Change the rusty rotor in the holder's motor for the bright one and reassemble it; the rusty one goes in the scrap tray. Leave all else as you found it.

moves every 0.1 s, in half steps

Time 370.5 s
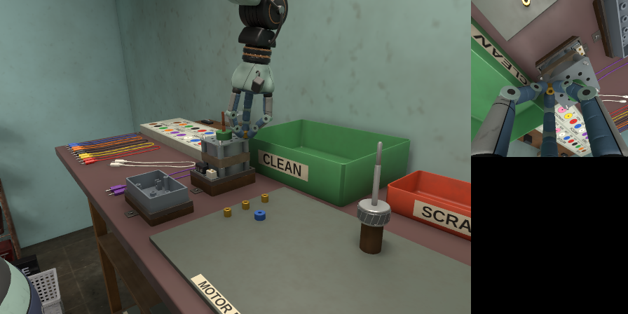C518 R506544432483598503408483536008t500488646i511507646m490505646e466441373

R498500499519384497500
R498500499520384500500i489490492m512497494
R499500497517400501500t500504498i494494496m507498497
R501500498514426502500t500501500i499500500m501500500
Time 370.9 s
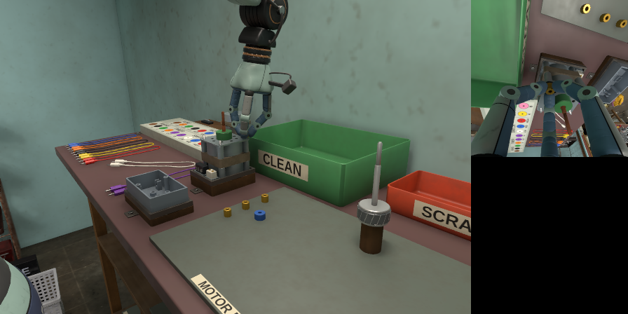C518 R506544432482598503410484459009t500488646i511507646m490506646e466441373

R501500498506476507500t500498500i502501500m498501500
R501500498491546516500t500496500i504502500m497502500
R501500498479596517500t500493500i506503500m494504500
R501500498474610510500t500492500m494504500
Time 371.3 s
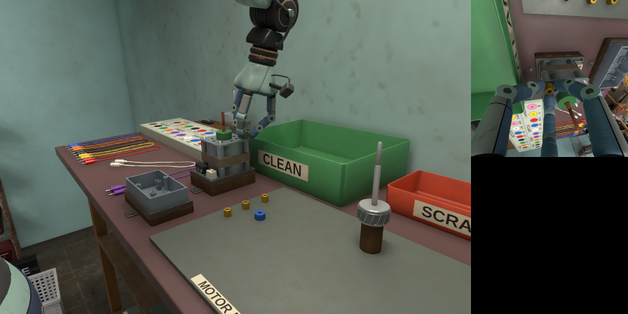C518 R506544432473596504404474498019t500482646i515509647m485508646e469444373

R501500498471614507500t500495500
R500500500470612504500
R500500500468614503500i501500500
R499500502470612504500t500500501
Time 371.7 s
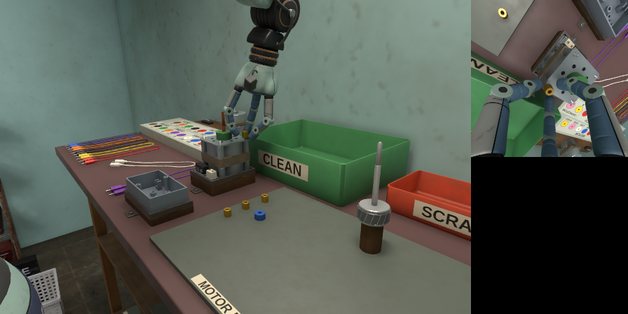C518 R506544432473596505438479576026t500479646i518511647m482510646e469444373

R500500500470612504500
R500500500470614504500
R500500500469614502500t500505500i495497500m504498500
R500500500470614500500t500506500
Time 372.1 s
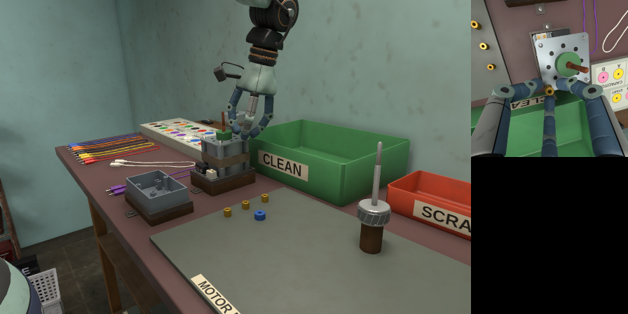C518 R506544432475597505517500599022t500481647i516509647m483510647e468443373

R498500499474604495500t500506500m504498500
R498498499481574489500t500506500i495497500m504498500
R497498501490544489500t500506500i495497500m504498500
R499500502494520493500t500506500i495497500m504497500
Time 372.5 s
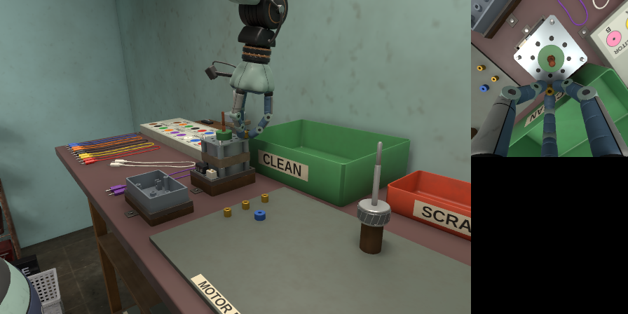C518 R505544432483598504562508578011t500487647i512507647m487508647e466441373

R500500500t500501499i498499499m501499499
R500500500500500500500t500504497i494497496m505497497
Rt500508495i489494493m510494494
R501500498504478500500t500511495i487493492m513493493
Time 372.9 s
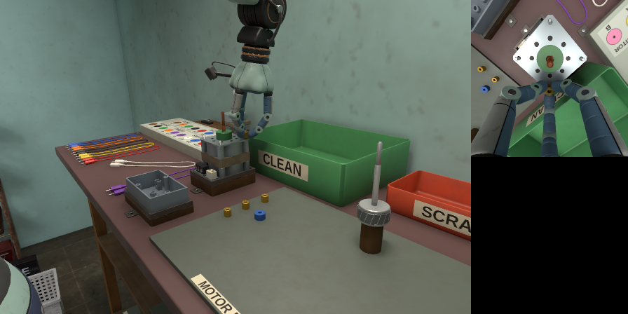C518 R505544432483598503561508579009t500488646i511506646m488507646e465440373

R501500498512434498500t500510495m512493493
R501500498518398499500
R501500498519386497500
R503500499520384498500
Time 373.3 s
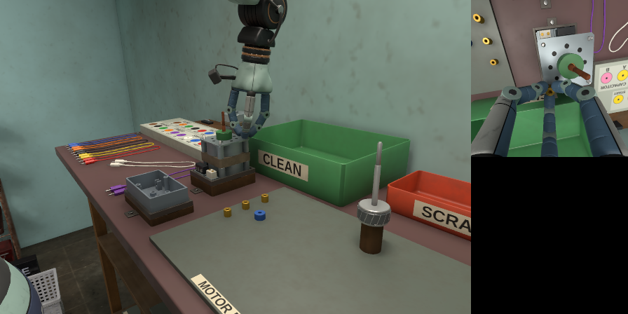C518 R505544431483598503491495599008t500489646i510506646m488507646e465440373

R503500499520382498500
R503500499520384498500
R503500499521384496500
R502500501521382496500
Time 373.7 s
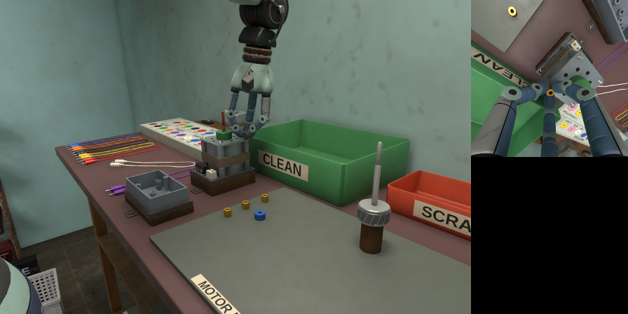C518 R506544431482598503418484556008t500490645i510507646m488507646e466441373

R502500501519384497500
R502500501519384497500
R502500501520384498500
R500500500518398499500t500507497m514493492
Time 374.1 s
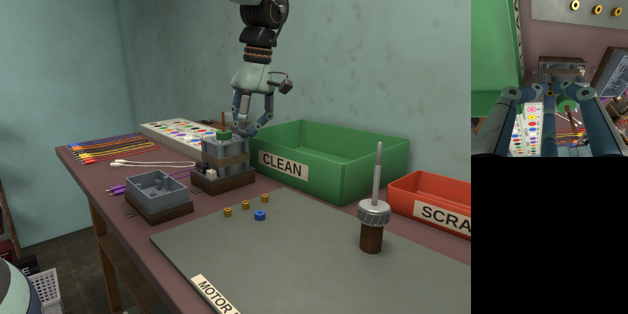C518 R506544431482598502406484472008t500490645i509506646m487507647e466441373

R500502500513426499500
R500500500509456500500
R500498500504482500500
R500496500500496500500i490493494m515494492
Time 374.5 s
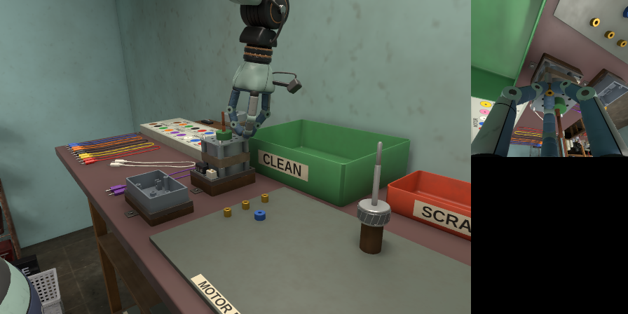C518 R506544431482598503417487445008t500489646i509506646m487507646e466441373

hold
hold
hold
R500482500
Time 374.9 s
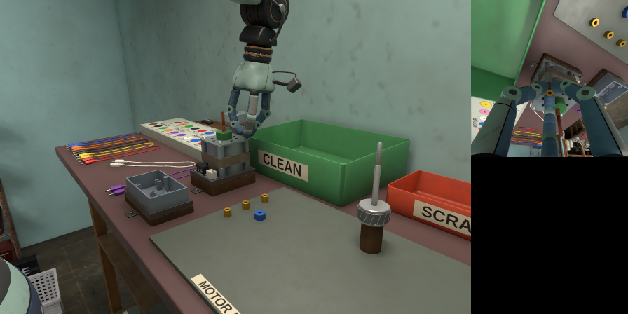C518 R506543431482598502417486446008t500489646i510506646m488507646e466441373

R501470494500506500500
R508482466495524496500
R519508436492544492500
R527528414491560492500
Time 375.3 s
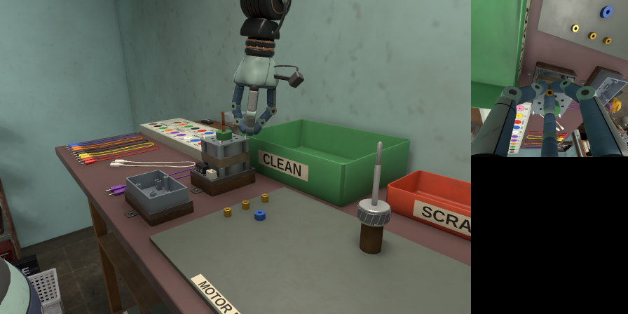C518 R509542422487599503406488467008t500489646i510505646m488507646e465437369

R529540404489568491500
R527544403490570489500t499508496i489495495m514493492
R528546401492570488500
R528550405494566489500
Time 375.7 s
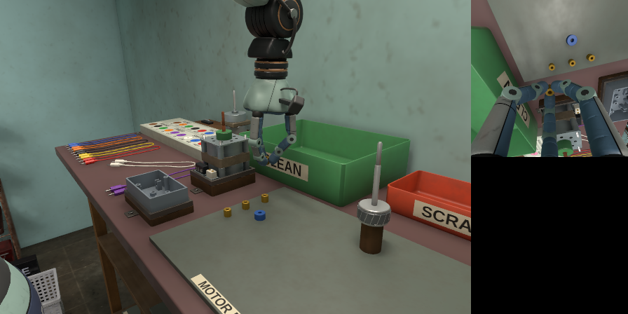C518 R516551401495600501402495519008t500489646i510506647m488507646e466433361

R527556414496562489500
R517566442497542492500
R507570475497518497500
R502556496498504499500
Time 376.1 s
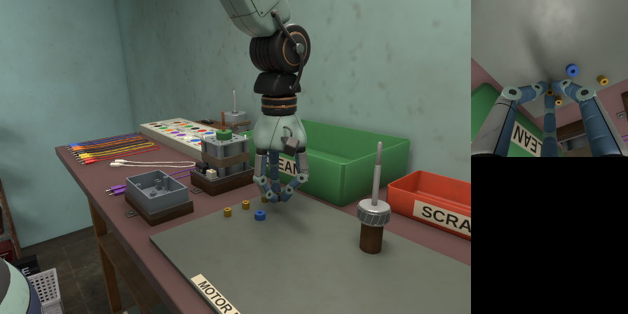C518 R519566390499600500410499543008t500489646i510506647m488507646e472436359

R500534500t499506497i491496495m510494494
R500516500t500502499i497499498m504498498
Rt500499500i501501500m499501500
Rt500497500i503501500m497502500
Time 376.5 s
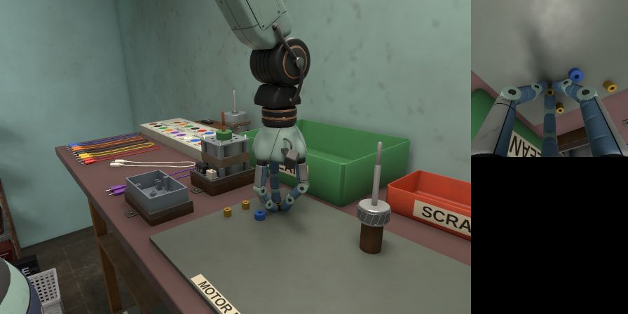C518 R519569391499600500410499543011t500488646i511506647m487508647e474439360

Rt500495500i504502500m496503500
Rt500491500i508505500m493504500
Ri506504500m496502500
hold
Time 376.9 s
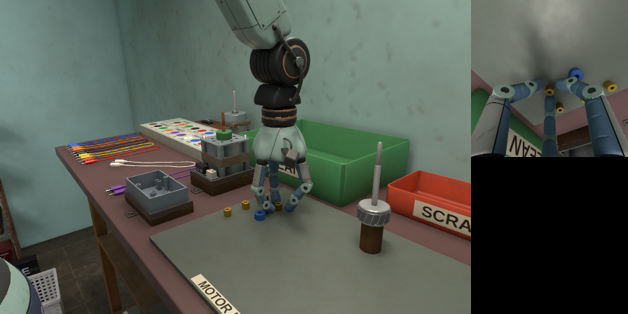C518 R519569391499600500410499543026t500480646i518510647m482511647e474439360

Ri501501500
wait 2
R500484500501502498500t500488500i510506500m490505500
R497464503499504497500
R488442519499512497500m491505500
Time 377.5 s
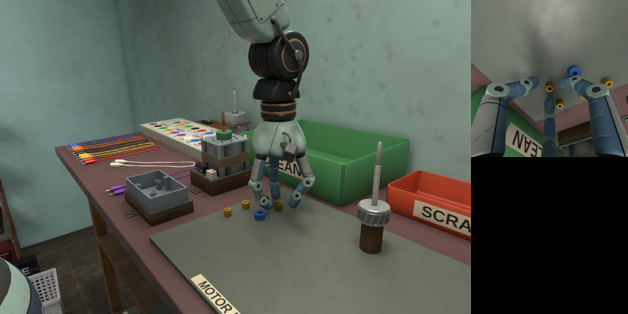C518 R519565391500600500410500544041t500470646i524514647m476514647e472436359

R479430539500524500500
R467432560500540500500
R456440575500552500500
R451446583500558500500
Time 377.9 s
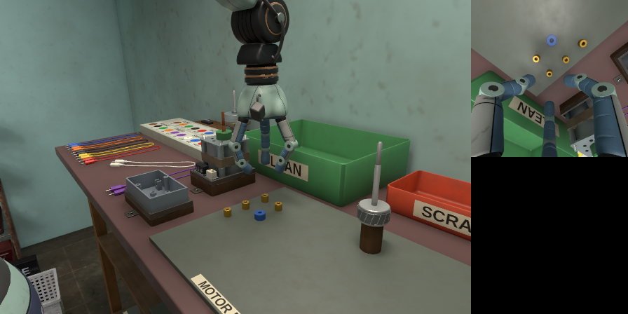C518 R512551403501600500426501567050t500467646i528516647m472516647e463430360

R452448584500558500500
R453448582500556500500
R451448583500558500500
R451450581502558501500
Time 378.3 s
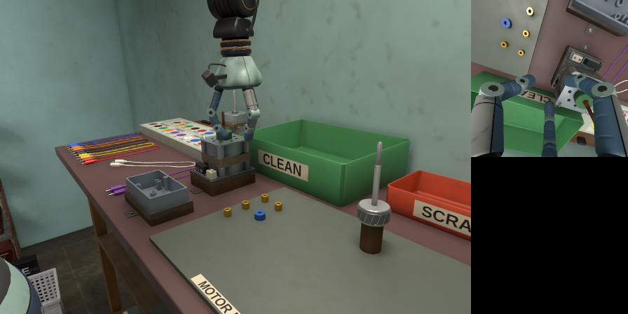C518 R501539421501600499460501592050t500467646i528517647m471516647e456428365

R454458580502556501500
R466498557502540501500
R482540531500522500500
R494552513500510500500
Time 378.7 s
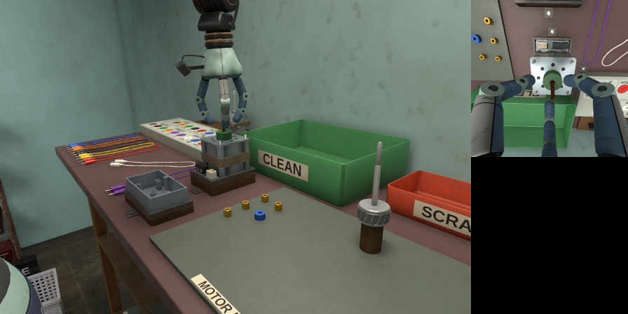C518 R494538433501600499489501599050t500467646i528517647m471516647e453431371

R498538504
R500522500
hold
hold
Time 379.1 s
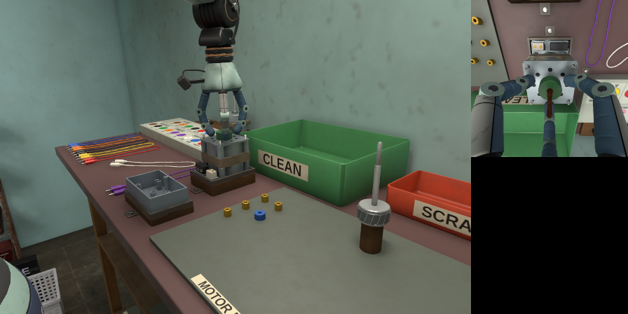C518 R494544434501600499491501600050t500467646i528517647m471516647e454433373

hold
Rt500504500i496497500m504498500
R499500502
Rt500504500i496497500m504498500
Rt500504500i495497500m504497500
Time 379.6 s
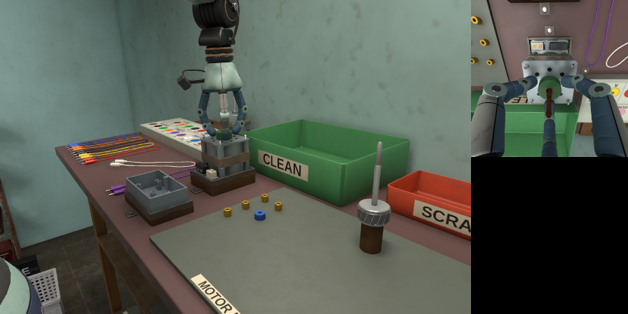C518 R494544434501600499491501600041t500471646i524514647m475515647e454433373

Rt500504500i495498500m504497500
Rt500504500i495498500m504497500
Rt500504500i499500500m504498500
Rt500499500m505498500
Rt500502499i495497498m504498498
Rt500507497i488493495m509495495
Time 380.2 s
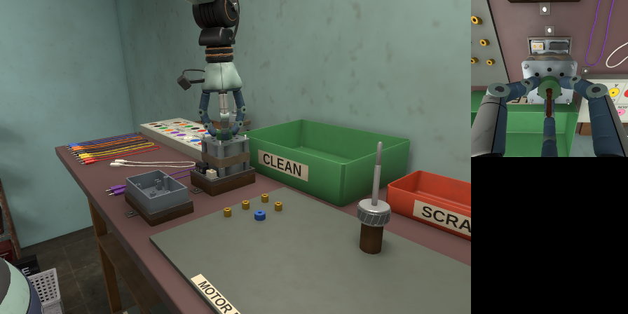C518 R494544434501600499491501600033t500474646i521512647m480512647e454433373

Rm508495496
Rt500509497i488493495m509495496
Rt500509497m510494496
R500490500
R500476500
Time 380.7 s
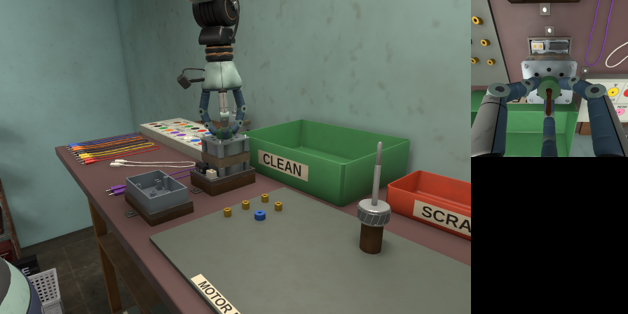C518 R494542434501600499491501600031t500475646i520512647m480511646e454433373

R500464500i489492495
R498458499
R500454500t500510496i487492494m511494495
R500448500t500511496i486491493m513493494
